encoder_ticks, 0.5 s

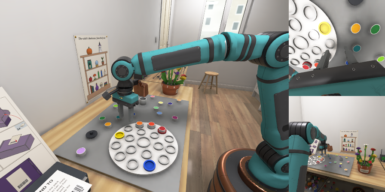R joints -31 21 82 0 77 125, 747 416 71, 0 -1 -100, 100 -6 0, 46. Camera 414 820 417, 46 -78 -42, -86 -52 2
1691,2287,2982,2044,2922,3468,46

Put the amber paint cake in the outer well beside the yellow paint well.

1693,2386,2837,2048,2968,3548,46
